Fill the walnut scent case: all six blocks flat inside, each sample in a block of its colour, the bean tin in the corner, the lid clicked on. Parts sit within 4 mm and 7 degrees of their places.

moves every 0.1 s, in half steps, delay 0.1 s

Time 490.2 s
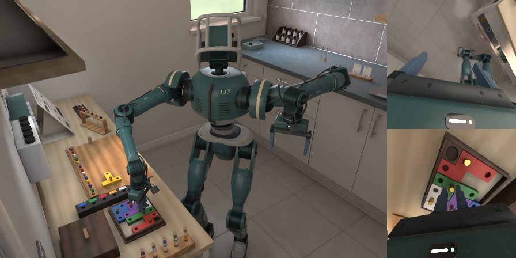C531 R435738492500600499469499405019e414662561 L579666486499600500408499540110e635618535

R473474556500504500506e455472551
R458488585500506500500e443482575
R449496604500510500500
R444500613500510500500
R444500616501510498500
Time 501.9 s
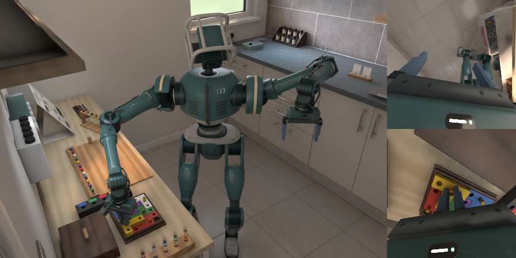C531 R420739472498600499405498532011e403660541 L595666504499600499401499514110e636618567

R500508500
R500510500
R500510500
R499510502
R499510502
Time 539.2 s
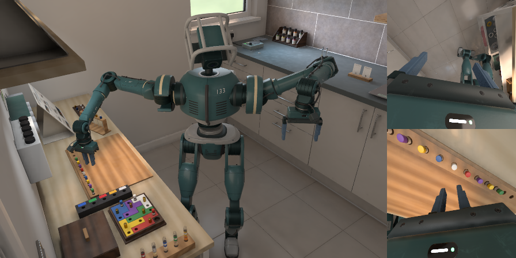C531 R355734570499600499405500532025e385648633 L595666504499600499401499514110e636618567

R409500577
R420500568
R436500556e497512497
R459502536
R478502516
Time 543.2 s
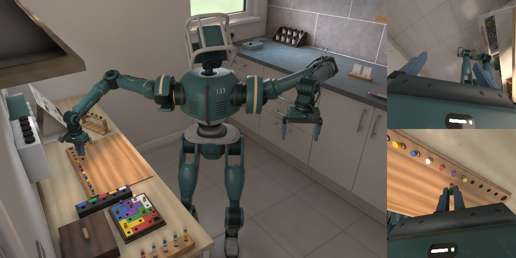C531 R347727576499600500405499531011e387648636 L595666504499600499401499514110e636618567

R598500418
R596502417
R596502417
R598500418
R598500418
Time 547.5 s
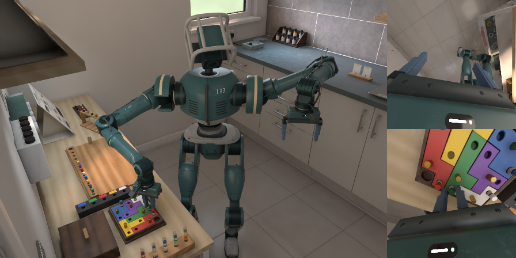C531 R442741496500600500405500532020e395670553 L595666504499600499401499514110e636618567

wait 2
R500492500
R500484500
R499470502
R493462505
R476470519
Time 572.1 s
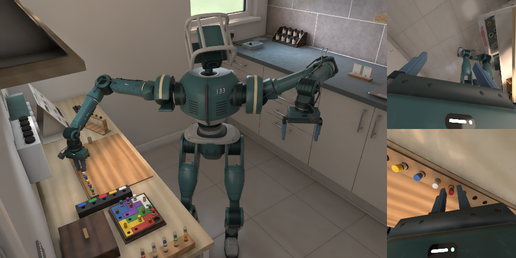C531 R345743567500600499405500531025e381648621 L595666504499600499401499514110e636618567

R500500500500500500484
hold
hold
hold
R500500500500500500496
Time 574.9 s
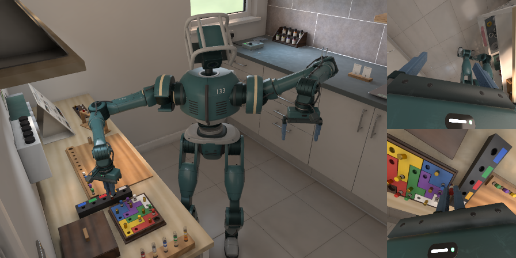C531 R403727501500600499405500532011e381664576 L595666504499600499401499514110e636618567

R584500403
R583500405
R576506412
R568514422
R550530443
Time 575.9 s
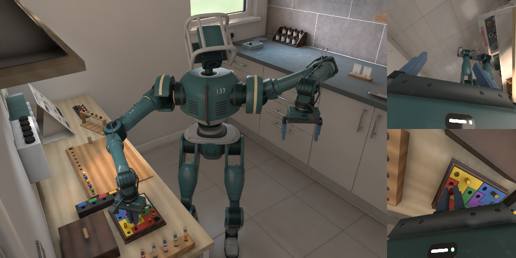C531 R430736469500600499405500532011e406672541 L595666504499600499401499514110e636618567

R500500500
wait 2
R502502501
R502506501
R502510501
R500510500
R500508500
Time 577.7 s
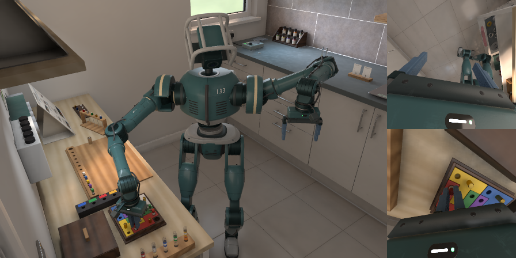C531 R430741470500600499405500532011e407675541 L595666504499600499401499514110e636618567

R500502500500498500508
R500502500500500500500
hold
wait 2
R500492500
R500482500
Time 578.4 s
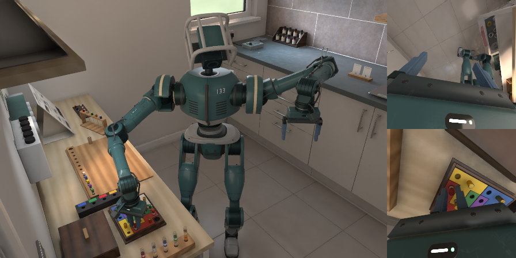C531 R430741470500600499405500531019e407675541 L595666504499600499401499514110e636618567

R497468503
R492462509
R476470527
R455486548500500500506
R434496573e432486569
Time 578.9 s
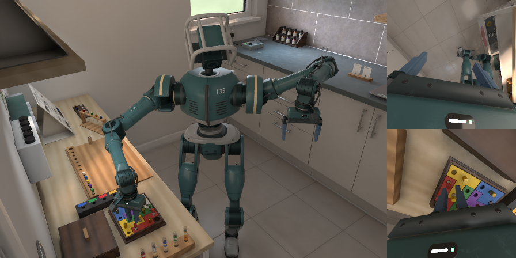C531 R428734472500600499405500531019e403672544 L595666504499600499401499514110e636618567

R421500588
R413500597
R415500598
R413500597
R413500597
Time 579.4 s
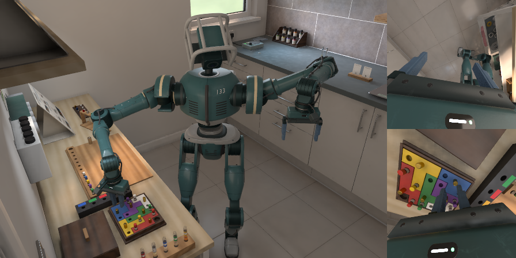C531 R410734493499600498405500531025e385668568 L595666504499600499401499514110e636619567

R413500597
R413500597
R413500597
R413500597
R413500597
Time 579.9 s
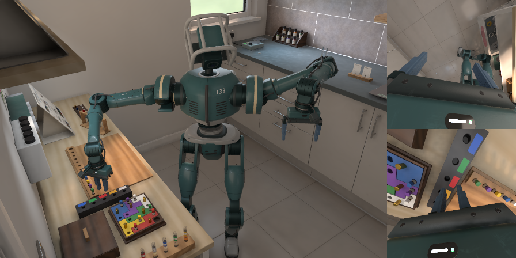C531 R384734521499600498405500531025e378660595 L595666504499600499401499514110e636619567

R413500597
R412500598
R415500595
R422498586
R434500573
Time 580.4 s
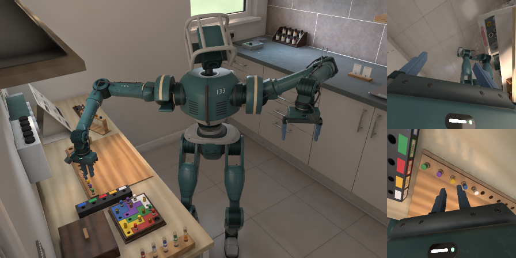C531 R360734547499600498405500531025e379650615 L595666504499600499401499514110e636619567

R456500547
R477500523e502502510
R492502509
hold
hold
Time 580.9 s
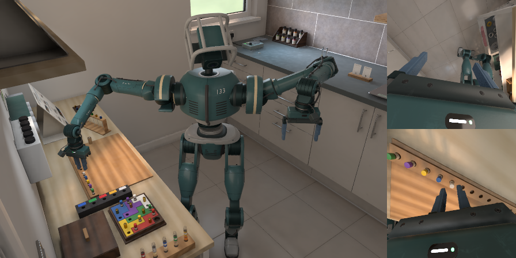C531 R350734558499600498405500531025e381647621 L595666504499600499401499514110e636618567

hold
R500502500501500498500
R500508500
R500518500
R498528499
R500532500
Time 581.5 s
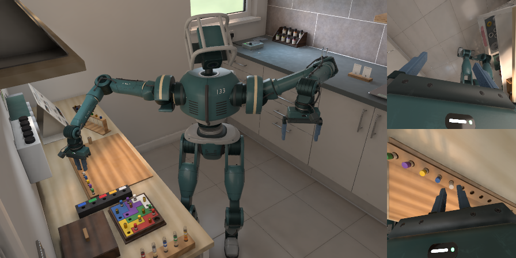C531 R350736559500600499405500531025e381648620 L595666504499600499401499514110e636618567

R500532500
R500522500
R500512500
R500504500
hold
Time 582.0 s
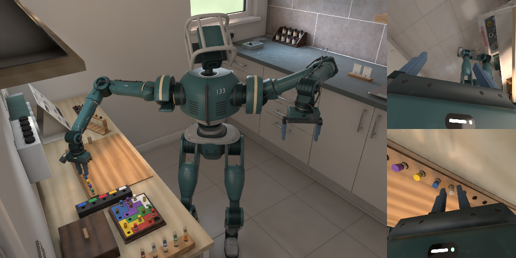C531 R350742559500600499405500531025e380649617 L595666504499600499401499514110e636618567

R500500500500502500484
hold
hold
hold
R500500500500500500496
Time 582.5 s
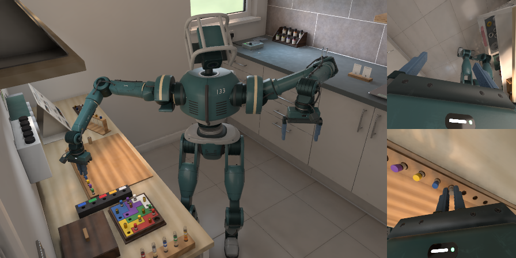C531 R350743559500600499405500532011e380649617 L595666504499600499401499514110e636618567

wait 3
R500494500
R500484500
R500464500
R504446498
R519440487
R537444476
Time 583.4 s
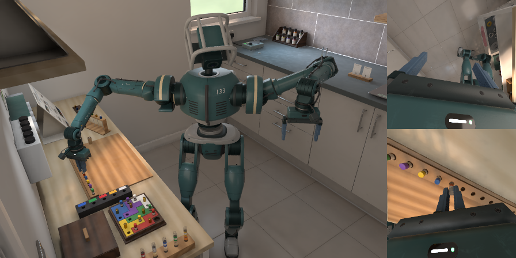C531 R350736558500600499405500532011e381647620 L595666504499600499401499514110e636618567

R562464459
R585482444
R602496435
R606500433
R609500433
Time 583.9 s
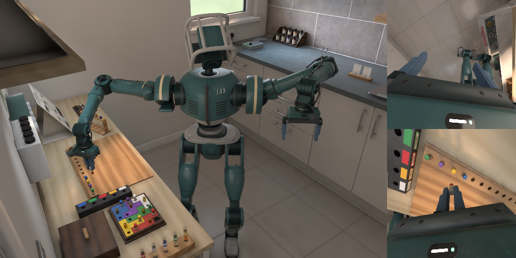C531 R368727547500600499405500532011e380648618 L595666504499600499401499514110e636618567

R609500433500500500500
R606502433
R607502432
R607500432e501540411
R607500432e509534402
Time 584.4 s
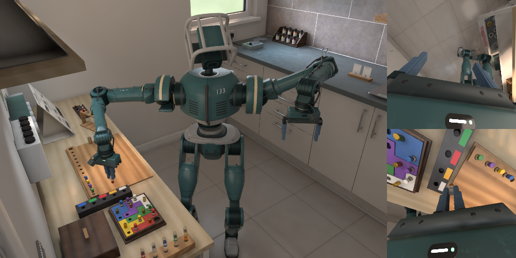C531 R394727531500600499405500532011e377658600 L595666504499600499401499514110e636618567

R604500432e517532398
R606502433
R602506435
R595516439
R575532454
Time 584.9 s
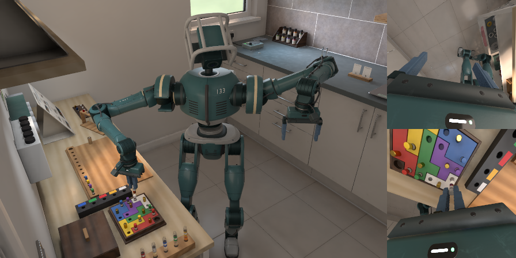C531 R426728510500600500405500532011e383667573 L595666504499600499401499514110e636618567

R552544468
R526536483
R508524497
hold
R500504500
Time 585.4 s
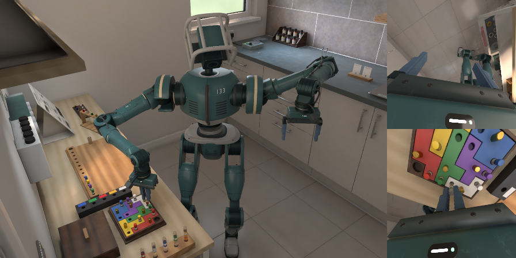C531 R438736503500600499405500532011e390674561 L595666504499600499401499514110e636618567

hold
R500500500
hold
R497502500
R497504497
R498506499
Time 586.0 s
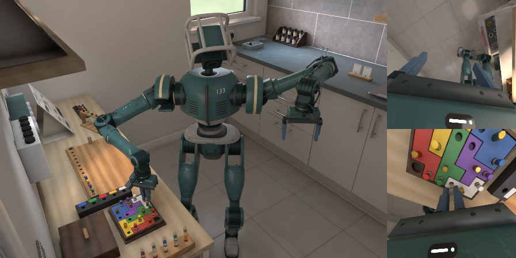C531 R438737503500600499405500532011e390674561 L595666504499600499401499514110e636618567

R500508500
R500508500
R500508500
R500508500
R500510500
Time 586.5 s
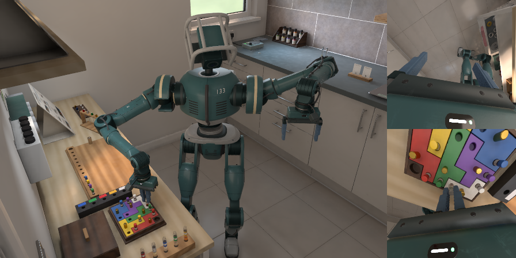C531 R438739503500600499405500532011e390674561 L595666504499600499401499514110e636618567

R500510500
R500510500
R500508500
R500506500
hold
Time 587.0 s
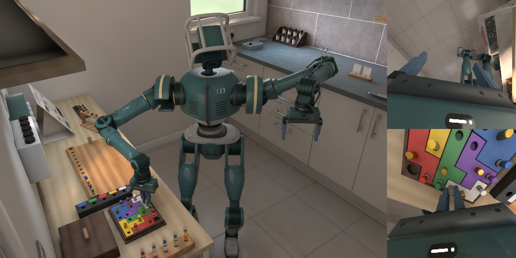C531 R438741503500600499405500532011e391675561 L595666504499600499401499514110e636618567

hold
R500502500500500500510
R500502500500500500508
hold
hold
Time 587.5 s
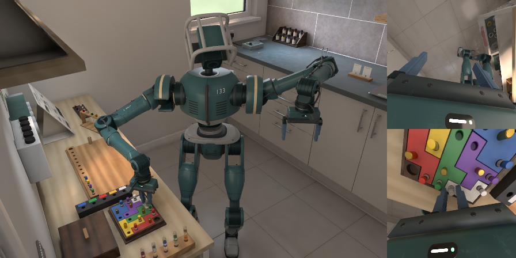C531 R438742503500600499405500532019e391676561 L595666504499600499401499514110e636618567

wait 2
R500492500
R500484500
R499470502
R495462503
R475470513
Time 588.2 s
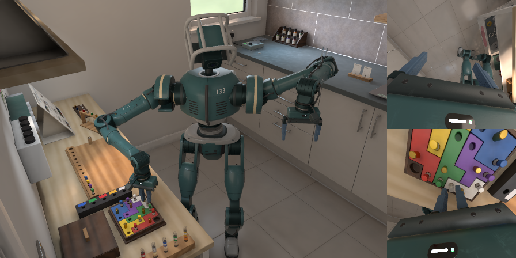C531 R438737503500600499405500532019e390674561 L595666504499600499401499514110e636618567

R454486526500500500506
R429494542
R410498552
R399500558
R397500561
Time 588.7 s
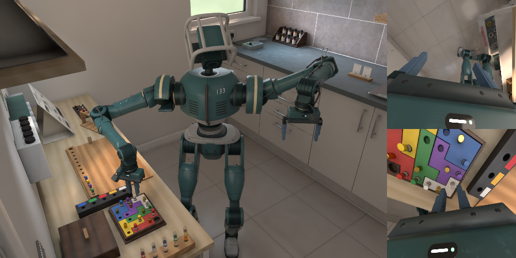C531 R423734511500600499405500532025e383669575 L595666504499600499401499514110e636618567

R395500563
R394500561
R394500561
R395500560
R397500561
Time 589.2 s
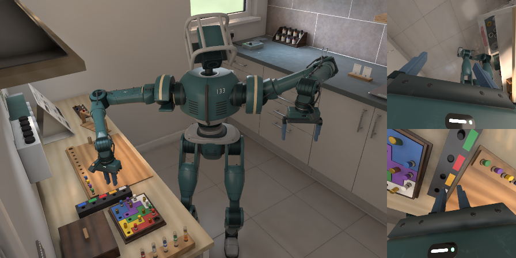C531 R392734529500600499405500532025e378659599 L595666504499600499401499514110e636618567

R394500561
R395498560
R398500560e506480542
R409500553
R426500542
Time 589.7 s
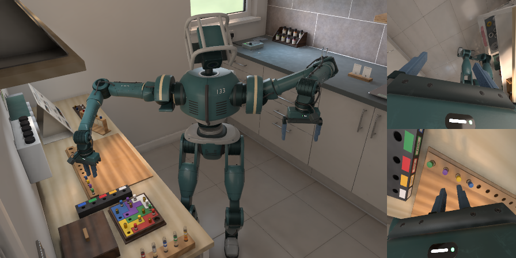C531 R364734545500600499405500532025e379650613 L595666504499600499401499514110e636618567

R452500527
R475500513
R490500505
hold
hold
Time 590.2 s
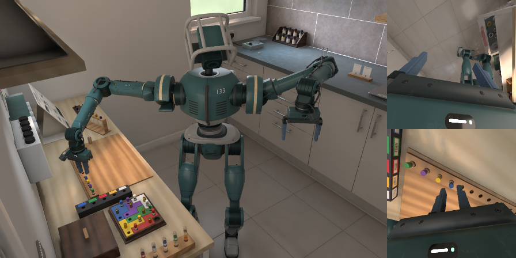C531 R355734551500600499405500532025e379649616 L595666504499600499401499514110e636618567

hold
R500504500
R500510500
R500520500
R500528500
R500532500
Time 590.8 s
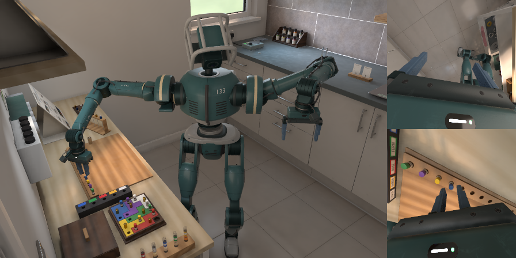C531 R355737551500600499405500532025e379649615 L595666504499600499401499514110e636618567

R501532498
R502522501
R502512501
R500504500
hold
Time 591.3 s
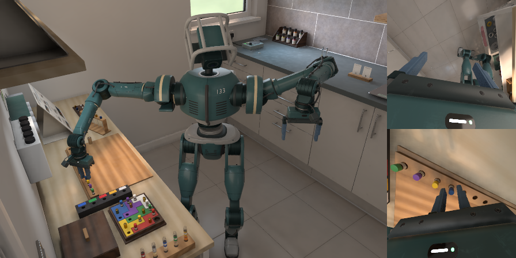C531 R355743551500600499405500532025e379651613 L595666504499600499401499514110e636618567

hold
R498500499500500500484
hold
hold
hold
hold
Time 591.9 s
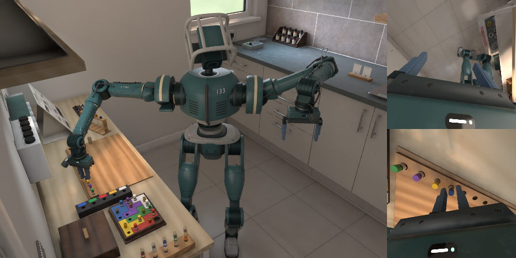C531 R355743550500600499405500532018e379651613 L595666504499600499401499514110e636618567

hold
R500500500500500500496
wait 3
R500494500
R500484500
R500464500
R504448498
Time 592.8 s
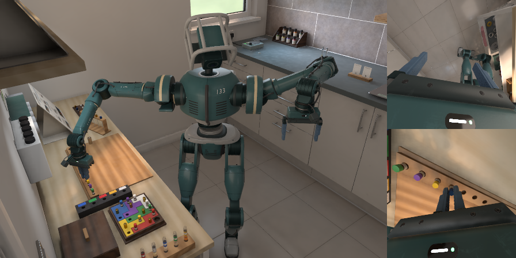C531 R355741550500600499405500532011e379651613 L595666504499600499401499514110e636618567

R513440485
R528444468
R549462444
R567480423
R576494410
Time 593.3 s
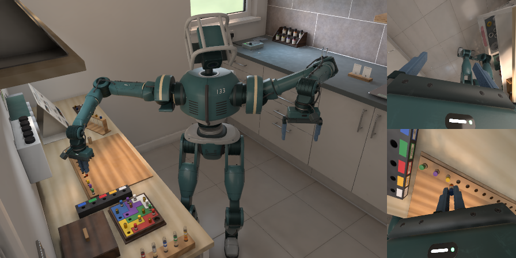C531 R359728546499600499405500532011e379650614 L595666504499600499401499514110e636618567

R580500405
R580502405
R581500406e502532412
R581500406e510532406
R581498404e517530404
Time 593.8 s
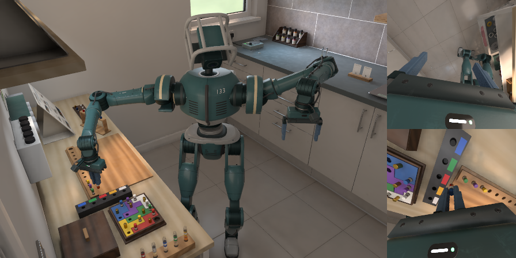C531 R382727519500600499405500532011e378660594 L595666504499600499401499514110e636618567

R581504406
R580502405
R575506411
R567514423
R547530446
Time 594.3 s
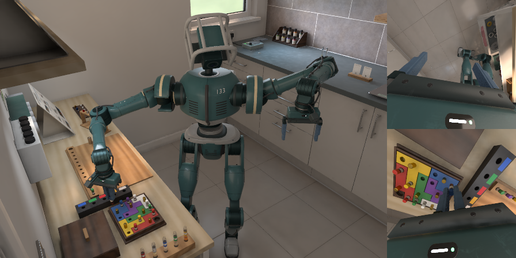C531 R404727494500600500405500532011e385667567 L595666504499600499401499514110e636618567

R528544468
R510538488499500502500
R503524497
hold
hold
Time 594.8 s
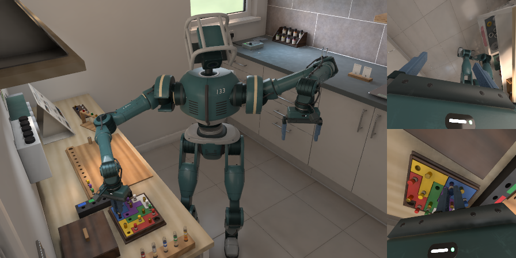C531 R411736486499600499405500532011e391672558 L595666504499600499401499514110e636618567

hold
hold
R498500499
R498502499
R500506500
R500508500
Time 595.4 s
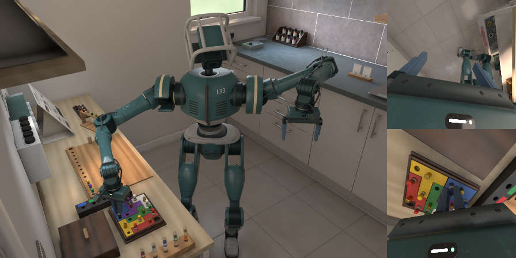C531 R411736486499600499405500532011e391672558 L595666504499600499401499514110e636618567

R500508500
R500508500
R499508502
R499508502
R500510500
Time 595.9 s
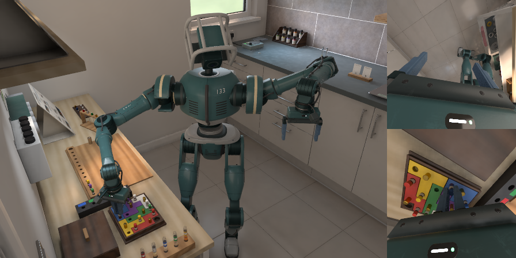C531 R411738486499600499405500532011e391673558 L595666504499600499401499514110e636618567

R500512500
R500512500
R500510500
R500508500
hold
